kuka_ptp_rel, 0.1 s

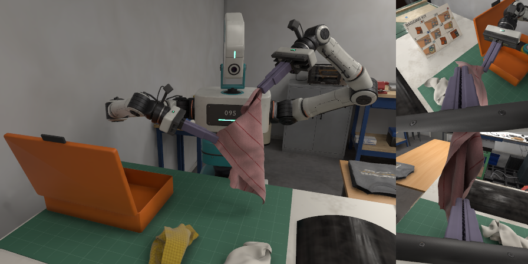R joints 100 46 -80 90 -33 62 -53, 477 -22 297, -5 91 -41, 100 5 -1, 2. L joints 131 55 -75 102 -65 73 16, 449 120 456, 57 -62 -54, -73 -68 1, 2. Torso joints 404. Base. Camera 1317 96 629, -92 -19 -34, -19 98 -1

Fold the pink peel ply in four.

R: PTP_REL {A1 2.25, A2 -0.05, A3 -0.98, A4 0.20, A5 -1.63, A6 0.46, A7 3.01}
R: GRIP(0.1)
L: PTP_REL {A1 0.51, A2 -0.85, A3 -0.96, A4 -0.51, A5 -1.03, A6 1.42, A7 1.63}
L: GRIP(5.3)
